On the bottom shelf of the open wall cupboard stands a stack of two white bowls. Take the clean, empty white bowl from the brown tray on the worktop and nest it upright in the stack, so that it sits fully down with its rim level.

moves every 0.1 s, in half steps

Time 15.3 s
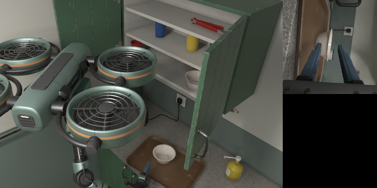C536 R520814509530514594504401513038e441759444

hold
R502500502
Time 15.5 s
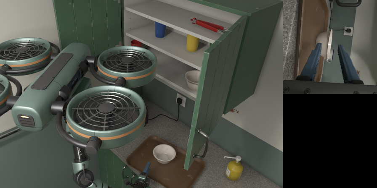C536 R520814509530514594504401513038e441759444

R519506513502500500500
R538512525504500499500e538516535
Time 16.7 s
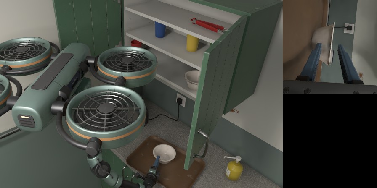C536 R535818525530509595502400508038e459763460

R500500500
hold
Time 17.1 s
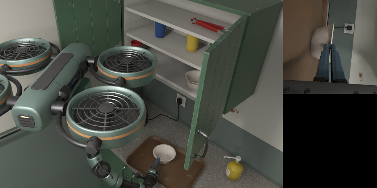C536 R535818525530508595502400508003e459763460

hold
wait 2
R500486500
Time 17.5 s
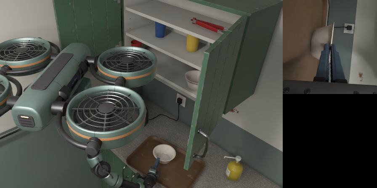C536 R535818525530508595502400508003e459763460

R500468498
R501444496500500502500
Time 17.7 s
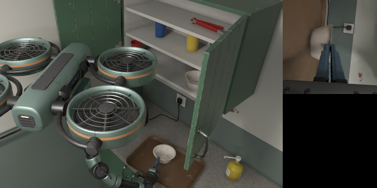C536 R535815525531509595503400509003e456763458

R499426496
R499410494500500502500
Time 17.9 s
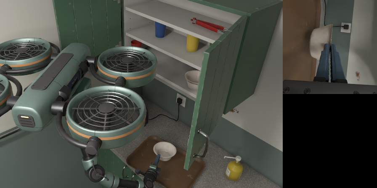C536 R535807524530510595504401509003e451762453

R499402494499502504500e469474439
R498398492497502507500
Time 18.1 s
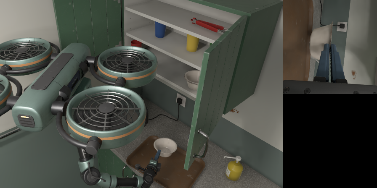C536 R535796523531512594506401511003e448760446

R496396491499500506500
R498394488499500506500
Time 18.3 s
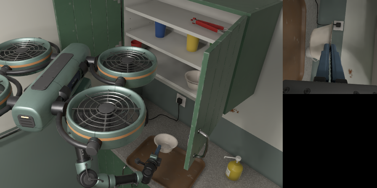C536 R535785522531514594509401512003e446755439

R498396488497502507500
R498396488497502507500e498454458
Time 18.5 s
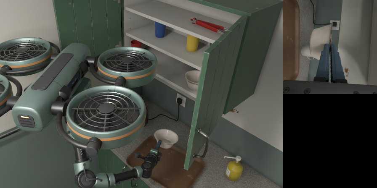C536 R535774521532517593512402514003e446749433

R500398488497502507500e495470475
R502398487498502509500e497482484
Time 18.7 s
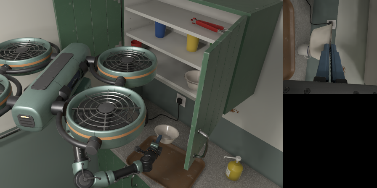C536 R535762520532519593515402515003e446745429

R500398488498502509500e502488489
R500398488498502509500e507490495
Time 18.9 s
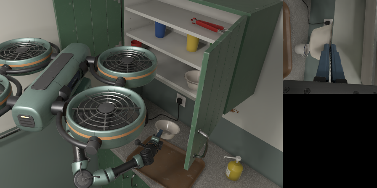C536 R534751518532522592518403517003e446743428

R502398487498502509500e516492499
R502398489497502507500e525494503
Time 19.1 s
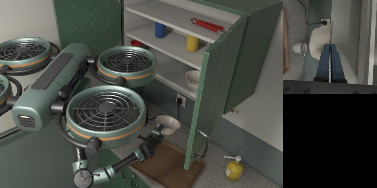C536 R535740517532525592522404519003e448741427

R502398491497502507500e534492506
R505398493499502506500e542488508
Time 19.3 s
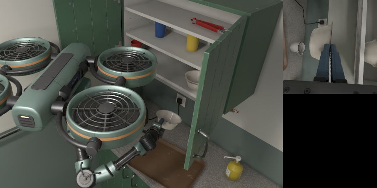C536 R535729516532528591524405520003e452740428

R507398495499504506500e551484510
R507400496499504506500e558478513
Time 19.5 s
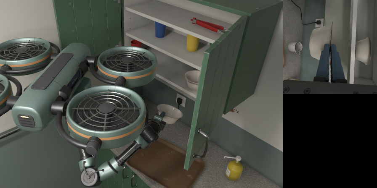C536 R535717515532530590527406521003e457738428

R506402499499502506500e560472515
R506414501e550462506
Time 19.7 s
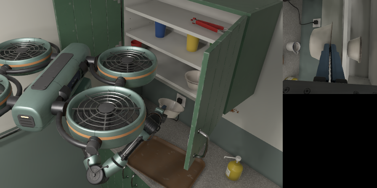C536 R536707515532532589530407522003e464734430

R507428503e536456497
R507448503e524468499
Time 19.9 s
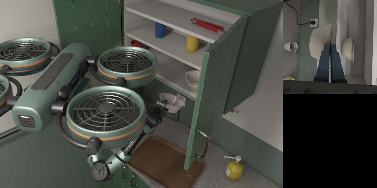C536 R537699515532532589531407522003e469729429

R503466504e520484506
R502484502e512496508
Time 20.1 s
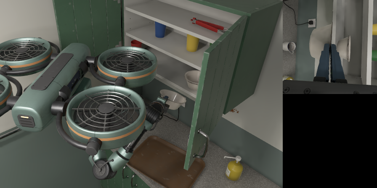C536 R537695515532531590530407522003e471727430

hold
hold
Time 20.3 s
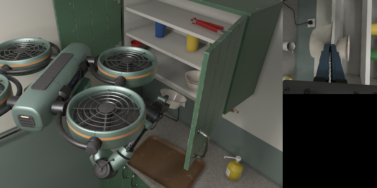C536 R538694515532531589530407522003e471727430

R498500500500500500500
hold
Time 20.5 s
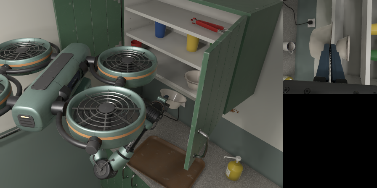C536 R537694515532531589530407522003e471727430

R500498500
R500488500505500495500
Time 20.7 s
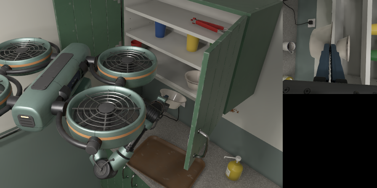C536 R537694515532532589531407522003e471727430

R500474498510500488500
R500460498513500481500
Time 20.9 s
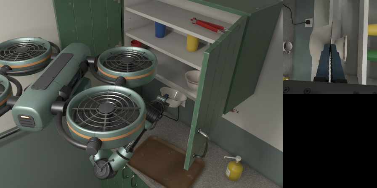C536 R537691515533527590527405519003e471728430

R504450499516500478500
R507444505518500476500
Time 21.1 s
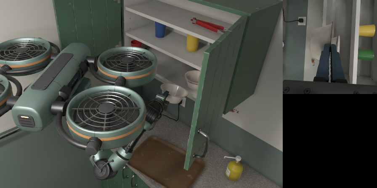C536 R538686515535519592519403513003e471729431

R514440507519500474500
R526440517516500476500
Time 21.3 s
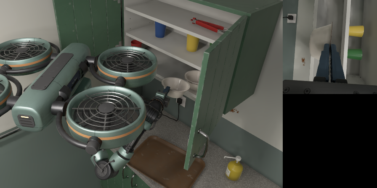C536 R539679516536509593509401507003e472730433

R538444527511500485500
R551460539505500493500
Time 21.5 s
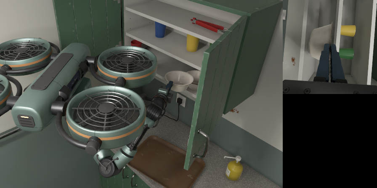C536 R543673519536503593503400502003e477728435

R558480546e547472531
R559492549502502500500e547484542
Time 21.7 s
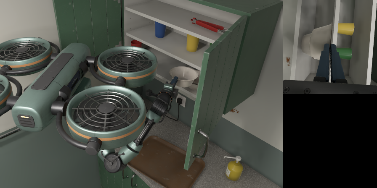C536 R550671524536503593502400502003e482724438

R554498548e545494550
R552498547e542498557
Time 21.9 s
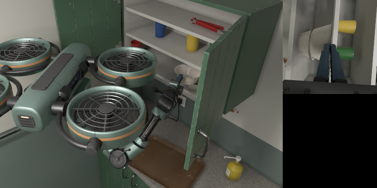C536 R556670530537502593502400502003e487723444

R550500547e541498561
R545500544e534500558
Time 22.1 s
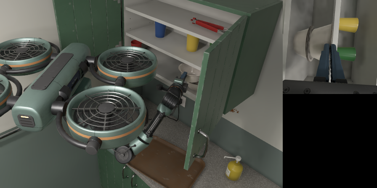C536 R562670535537503593502400502003e492723451

R542500538e529500555
R534506530e521500545
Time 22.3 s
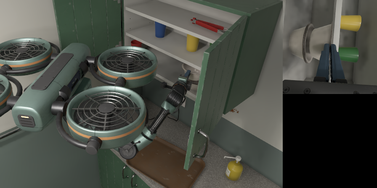C536 R566670539537503593502400502003e495722457

R525516524500500500500
R518528517496500503500
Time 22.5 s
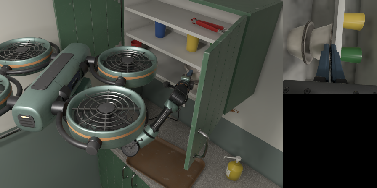C536 R569672542537503593502400502003e497723460

R512536510493500505500
R505536505491500506500
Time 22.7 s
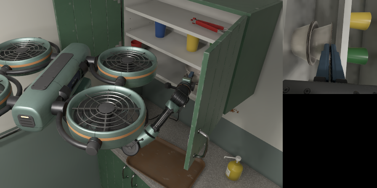C536 R571676543536506593505400505003e497723461

R502532502493500505500
R500524500495500503500
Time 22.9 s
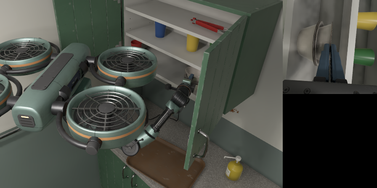C536 R571680544536510593507401508003e497723460

R500518500
R500508500
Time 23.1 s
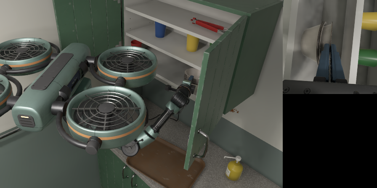C536 R571682544536512592507401510003e496723460

R500502500
hold
hold
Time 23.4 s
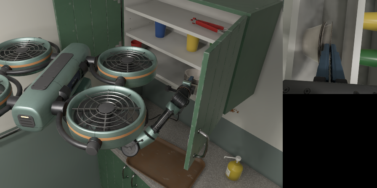C536 R571682544536511592507401509003e496724460

R500500500500500500512
hold
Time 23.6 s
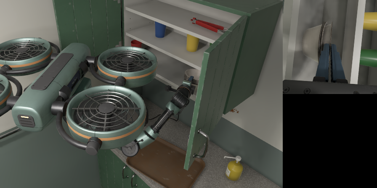C536 R571682544536512592507401510011e496724460

hold
hold
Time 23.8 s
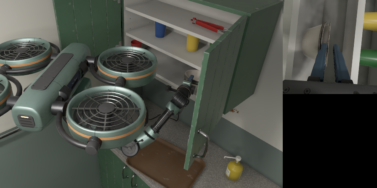C536 R571682544536512592507401510015e496724460

R500498500496500501500e504498507
R498500500488500500500e509492516
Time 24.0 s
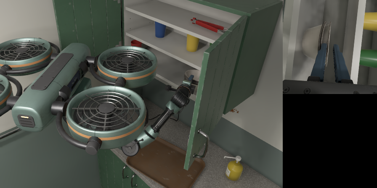C536 R571682544536514592508401512015e496723461

R481498457487500498500
R451494377492500500500
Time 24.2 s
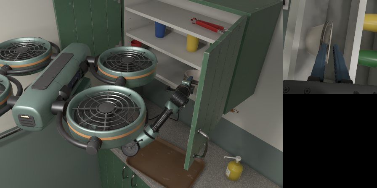C536 R568682537536518591507402517015e496723460

R442492352
R459494398
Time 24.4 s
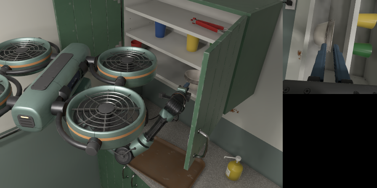C536 R562681521537518591507402517015e491725450

R480498453500498500525
R492500481
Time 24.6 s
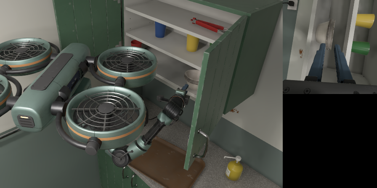C536 R561681517536519591507402517028e488725447

R496500489
hold
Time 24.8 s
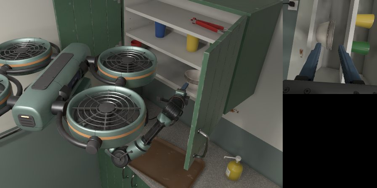C536 R560681516536519591507402517040e488725446

hold
hold
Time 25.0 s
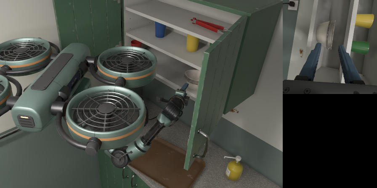C536 R560681516536519591507402517040e488725446

hold
hold
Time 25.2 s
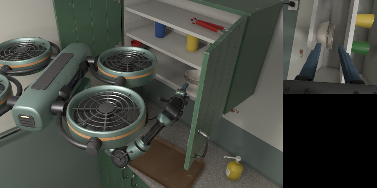C536 R560681516536519591507402517040e488725446

hold
R517496525506500499460e501490496
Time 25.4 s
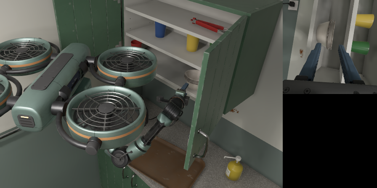C536 R561681517536518592507402516040e488725446

R535492552511500496500e510490508
R536492566513502495500
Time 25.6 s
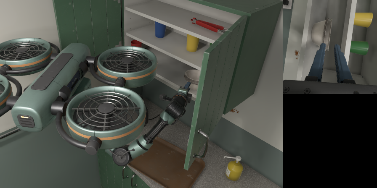C536 R565680523536513592505401512013e489723446

R530492569513502495500
R525492564511500496500
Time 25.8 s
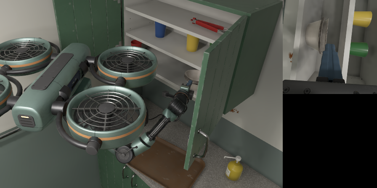C536 R568679531537508593504400507000e491724450

R522496559507500496500
R520498551
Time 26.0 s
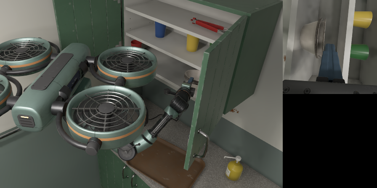C536 R570679537537506593503400505000e493724454

R516502542
R512504530
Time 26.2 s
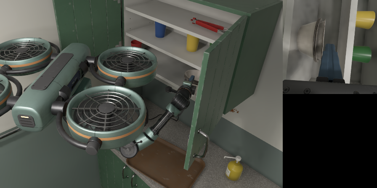C536 R572679542537506593503400505000e495723457

R508506521
R504510511
